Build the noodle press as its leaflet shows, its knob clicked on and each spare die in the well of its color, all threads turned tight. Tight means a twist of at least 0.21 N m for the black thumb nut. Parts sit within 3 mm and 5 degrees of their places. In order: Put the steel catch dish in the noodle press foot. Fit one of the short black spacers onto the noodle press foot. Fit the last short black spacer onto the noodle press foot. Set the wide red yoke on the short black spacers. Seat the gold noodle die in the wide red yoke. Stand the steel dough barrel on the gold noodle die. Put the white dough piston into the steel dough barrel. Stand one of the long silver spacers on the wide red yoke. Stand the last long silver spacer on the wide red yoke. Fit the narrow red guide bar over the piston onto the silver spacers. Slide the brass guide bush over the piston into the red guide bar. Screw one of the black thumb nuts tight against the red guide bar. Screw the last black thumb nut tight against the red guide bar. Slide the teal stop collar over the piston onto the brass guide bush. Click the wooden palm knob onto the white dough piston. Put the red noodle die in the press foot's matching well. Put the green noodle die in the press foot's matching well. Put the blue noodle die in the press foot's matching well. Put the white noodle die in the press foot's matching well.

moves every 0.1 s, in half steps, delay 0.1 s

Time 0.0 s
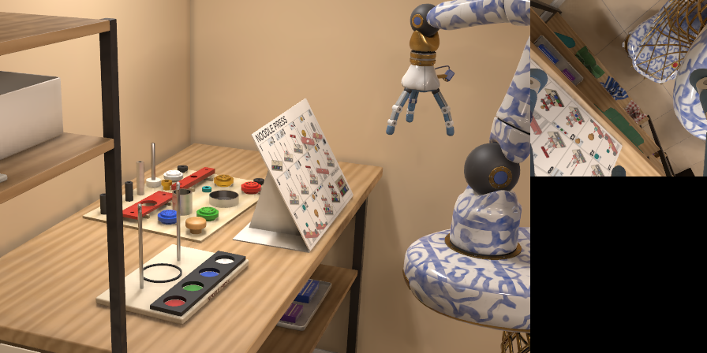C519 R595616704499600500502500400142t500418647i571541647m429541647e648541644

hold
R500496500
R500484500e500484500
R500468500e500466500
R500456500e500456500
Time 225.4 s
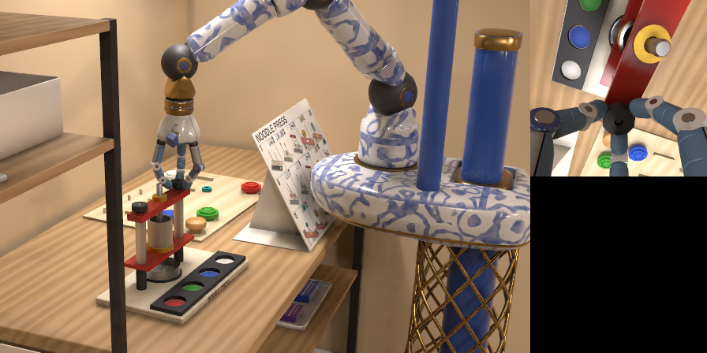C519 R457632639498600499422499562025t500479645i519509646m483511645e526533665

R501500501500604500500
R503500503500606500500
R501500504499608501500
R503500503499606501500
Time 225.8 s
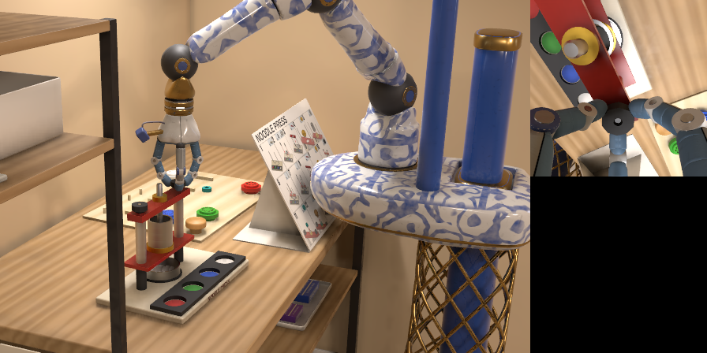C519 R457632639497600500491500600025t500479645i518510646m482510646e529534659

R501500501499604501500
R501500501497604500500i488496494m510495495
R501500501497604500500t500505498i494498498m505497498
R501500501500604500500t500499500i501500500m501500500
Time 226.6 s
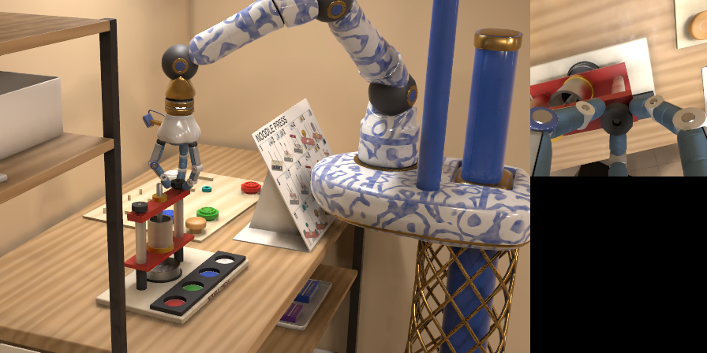C519 R457632639498600501593502537030t500476646i519510646m480511646e533537650

hold
R499500501500476500500i502502500m498501500
R499500501500432500500t500499500i502502500m498501500
R500498500501404499500i502502500m499502500
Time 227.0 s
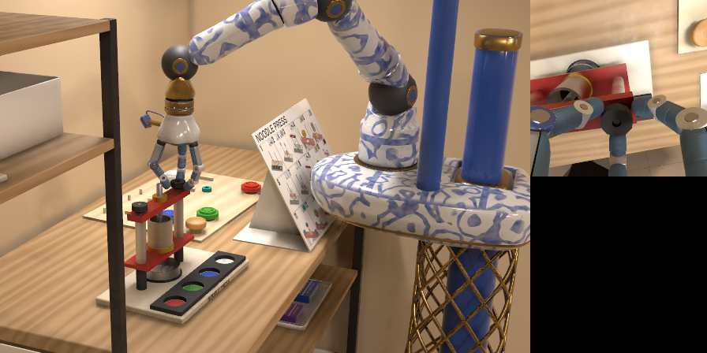C519 R457632639497600501586502550034t500475646i521512646m478512646e532537651

R500498500503396500500
R500500500500394500500
R501500499501394499500t500499500
R500500500501396499500t500499501m499500501
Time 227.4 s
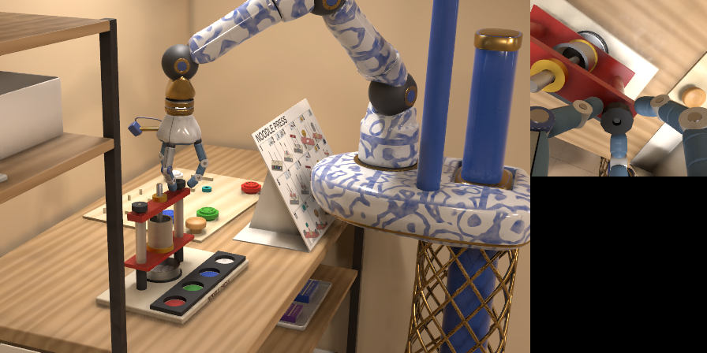C519 R457632639497600500524501597036t500474646i523513646m477513646e530534656

R500498500500396500500e492494520
R500498500500394500500
R501500499501396499500
R500500500501396499500
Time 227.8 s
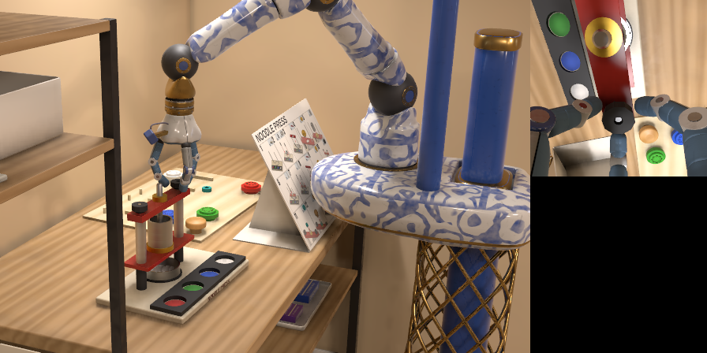C519 R457632639498600499447499585038t500473647i523513646m476513647e528533661

R499500501501396499500
R501500501501396499500
R500500500501394499500
R500498500500394500500
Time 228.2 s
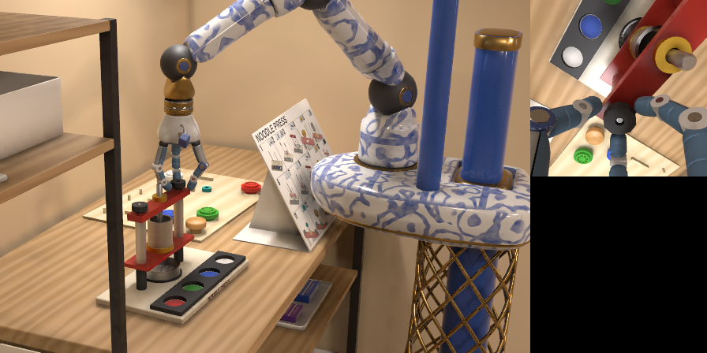C519 R457632639499600500402499521038t500473647i523513646m476513647e525533666

R500498500500394500500
R500498500503396500500
R500500500503396500500
R500500500501396499500
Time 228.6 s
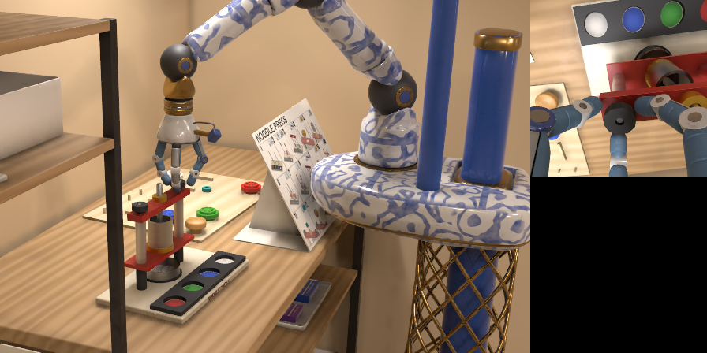C519 R457632639498600501424499436038t500473647i523513646m476513647e522533673

R500500500501394499500
R500500500501396499500
R500500500501396499500
R500500500501396499500
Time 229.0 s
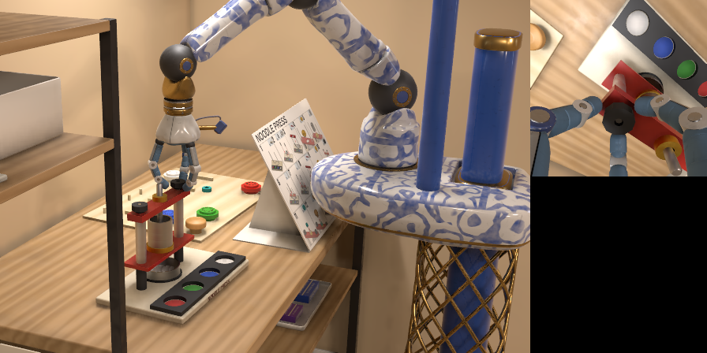C519 R457632639499600501484501401038t500473647i523513646m476513647e520534677

R501500501501394499500
R501500501500396500500
R500500500500396500500
R500500500503394500500
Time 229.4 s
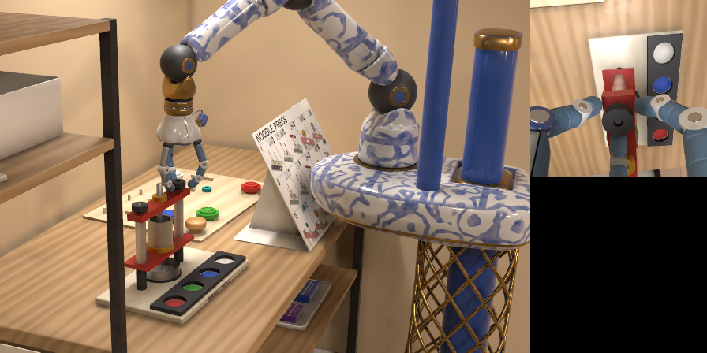C519 R457632639498600501560502420038t500473647i523513646m476513647e517535682

R500500500503394500500
R500498500500396500500e492504517
R500498500500396500500
R501500499501394499500t500506500i496498501m506497500
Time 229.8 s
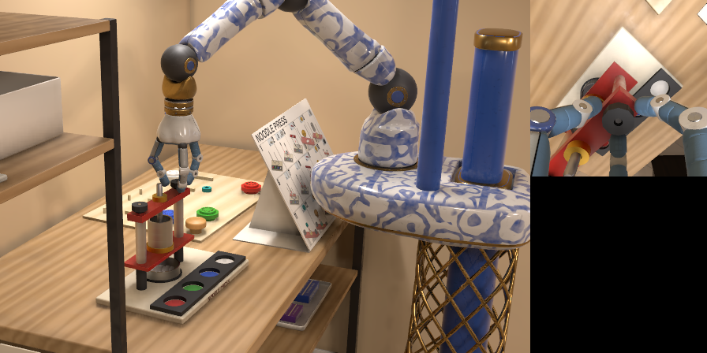C519 R457632639498600501599503489038t500473647i523513646m476513647e515536686

R500500500501396499500t500512500i491495501m511494500
R500500500500420500500t500505499i497498500m504498499
R500500500500462500500t500505498i494496497m506496497
Rt500508496i490494494m511494494
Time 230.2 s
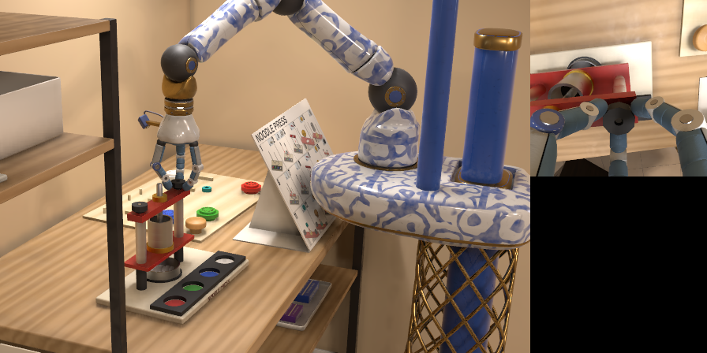C519 R457632639498600500586502552028t500478647i519511648m481510648e512539691

Rt500511495i487492493m515493493
Rm514493493
R503498500499524501500
R503498500499566501500
R501498501500596500500i487494494
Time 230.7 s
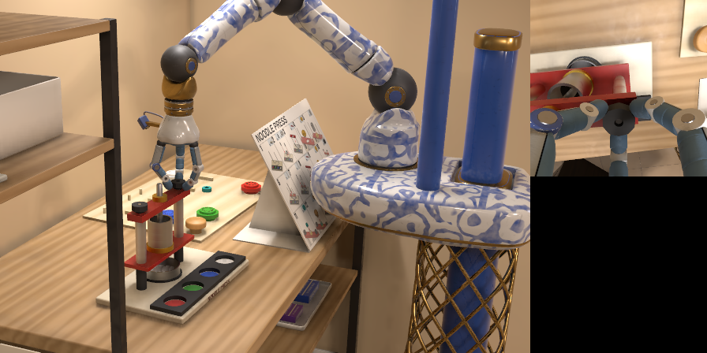C519 R457632639497600500589502546025t500480646i519510646m483511646e512539691

R500498500500604500500t500509496i488496495m511493495
R500498500499606501500t500510496i487495494m512492494
R500498500499606501500
R501498501497604500500
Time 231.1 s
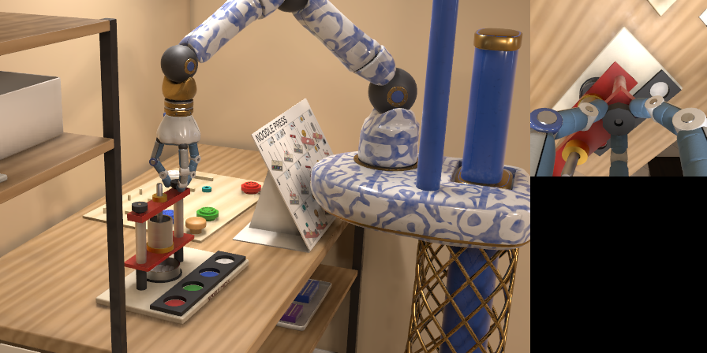C519 R457632639497600501596503472025t500480646i519510646m483511646e515536685

R500498500497604500500i487495494
R500498500500606500500
R500498500500606500500
R500498500499604501500
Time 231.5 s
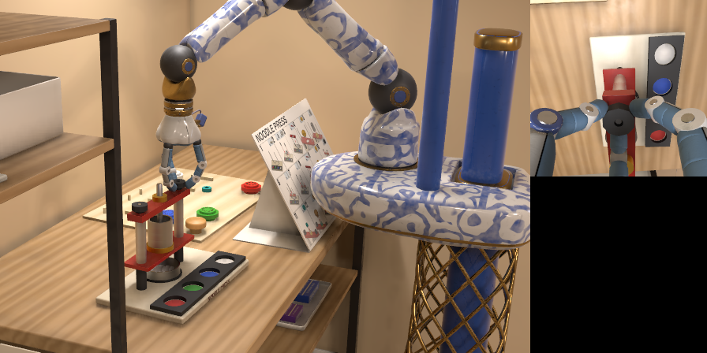C519 R457632639498600501536502407025t500480646i519510646m482510646e518534679

R500498500499604501500
R500498500497604500500m512491493
R500498500497604500500
R500498500499604501500
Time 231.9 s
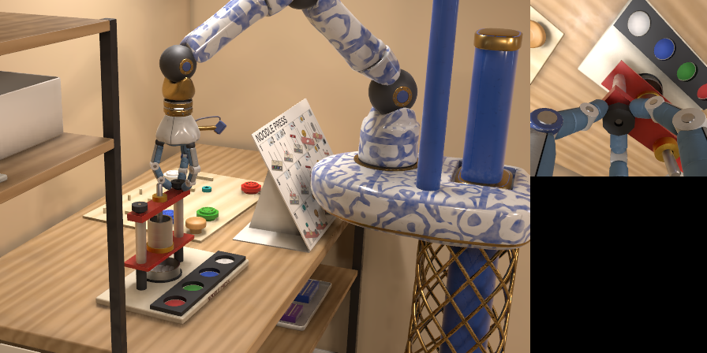C519 R457632639499600500468500405025t500480646i519510646m482510646e520534676

R500498500499606501500
R500498500499606501500
R500498500499606501500
R500498500497606500500
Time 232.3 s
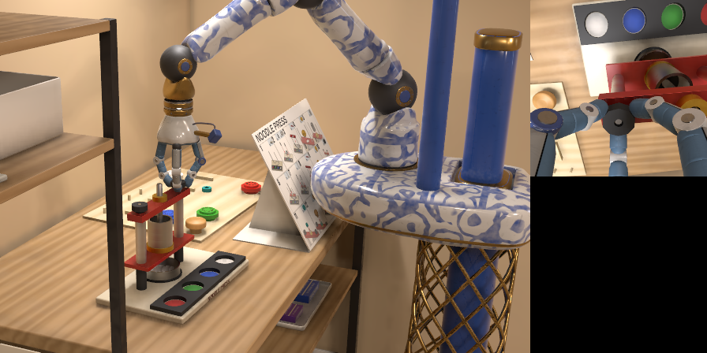C519 R457632639499600500409499458025t500480646i518510646m482510646e523533671

R501500501497604500500
R501500501500606500500
R501498501500606500500
R501498501499604501500
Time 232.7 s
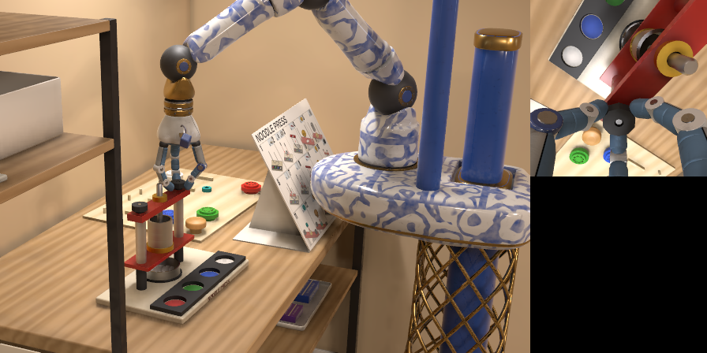C519 R457632639499600500411499546025t500480646i518510646m482510646e526533665

R501500501499606501500
R501500501499606501500
R501498501499604501500i487496494
R501498501500604500500
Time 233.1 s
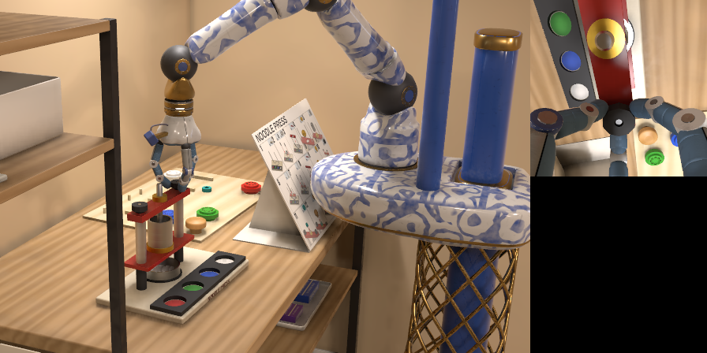C519 R457632639498600499463500593025t500480646i518510646m482510646e528533661

R501500501500604500500
R501498501499604501500e515510467
R501498501499606501500
R501500501500606500500t500505498i493498498m506495497
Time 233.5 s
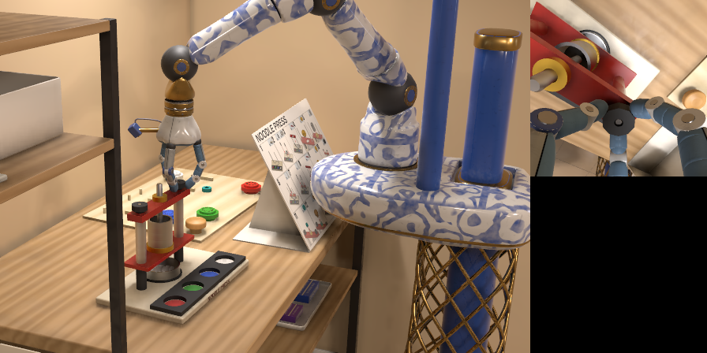C519 R457632639497600500540501592025t500480646i518510646m482510646e530535655

R501498501500604500500t500501500i500500501m501500500
R501498501499580501500t500499500i501501500m499501500
R500500500500538500500t500499500i501501500m499501500
R500500500500510500500t500498499i501502499m498501499
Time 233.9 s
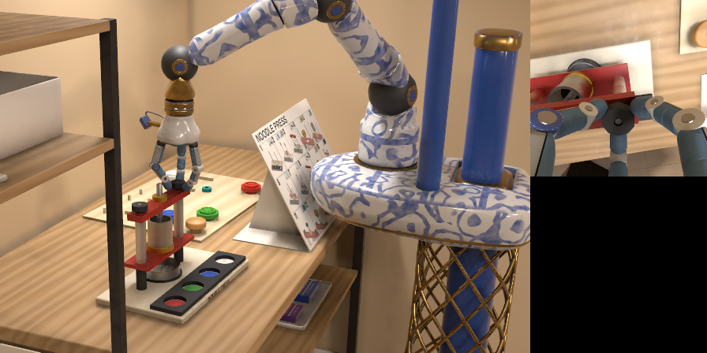C519 R457632639497600500591502541028t500478647i520510647m481511647e533537650

Rt500498499i502502499m498501499
Rt500497500i503502500m497501500
Rt500497500
R500500500501472499500m498501501
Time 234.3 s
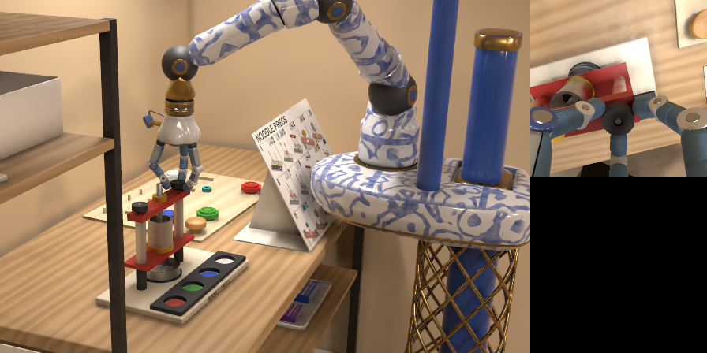C519 R457632639497600500593502536033t500476646i521512646m479512646e533538649

R501500501503428500500t500498500
R500498503503402500500
R500498500501396499500
R500500500501396499500
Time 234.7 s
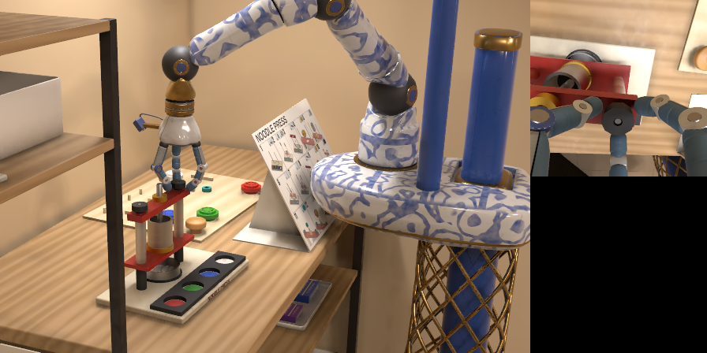C519 R457632639497600501567501574037t500473646i523513646m477513647e532536652

R500498500501396499500
R501498501501396499500
R499500501501396499500
R500500500501394499500
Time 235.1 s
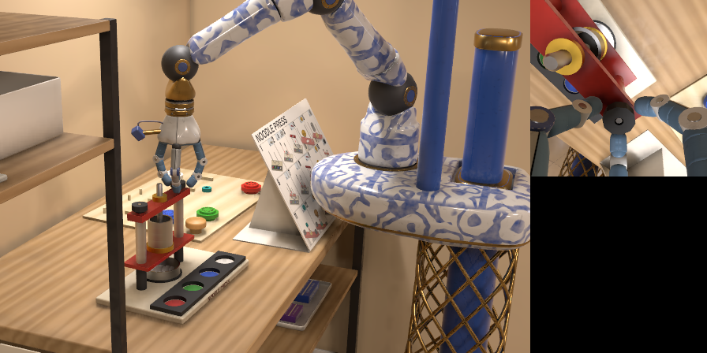C519 R457632639497600501494499600037t500473646i523513646m477513647e529534658

R500498500501394499500
R500498500501396499500
R499500501501396499500
R500500500500396500500
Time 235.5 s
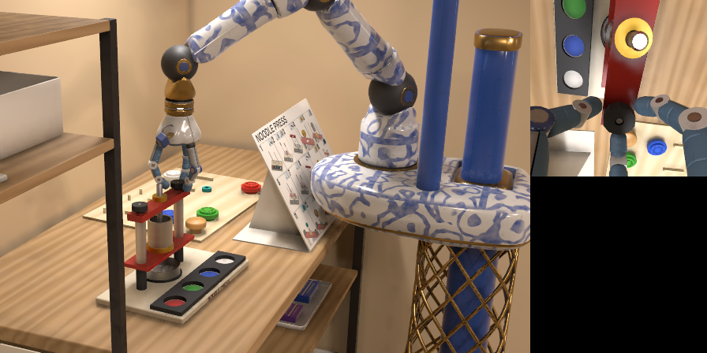C519 R457632639498600501417498556037t500473646i523513646m477513647e526533665

R500498500500396500500
R501498501503396500500
R500500500503394500500
R500500500501394499500
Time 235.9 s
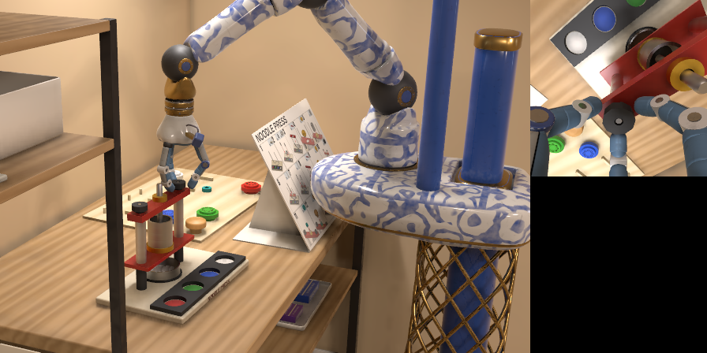C519 R457632639497600500401497490037t500473646i523513646m477513647e524532669

R500500500501396499500
R500500500503394500500
R500498500503396500500e492502514
R501498501503396497500
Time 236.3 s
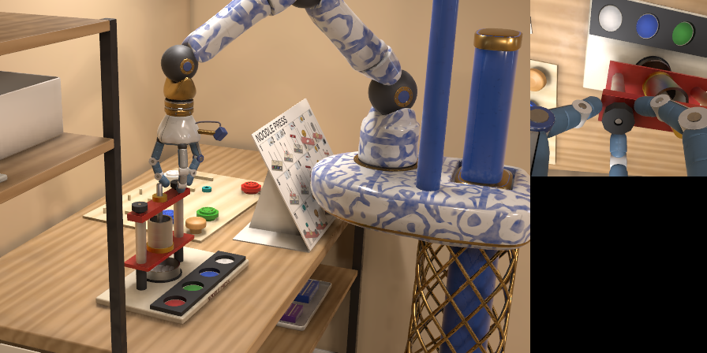C519 R457632639497600500439499421037t500473646i523513646m477513647e521533675

R501500501501394499500
R500500500501394499500
R500500500503396500500
R500500500503396500500
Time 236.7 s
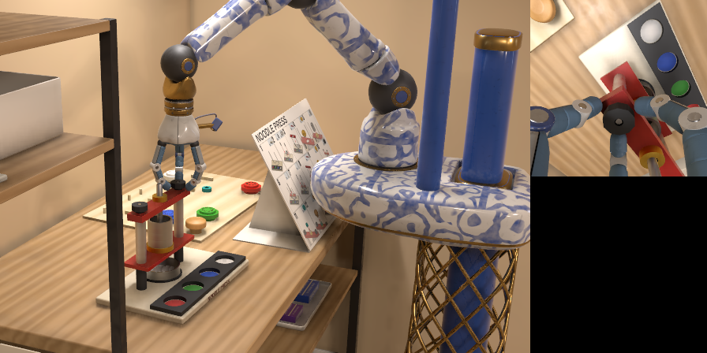C519 R457632639498600500515501401037t500473646i523513646m477513647e519534679

R500498500503394500500
R500498500501394499500
R500500500501396499500
R500500500501396499500
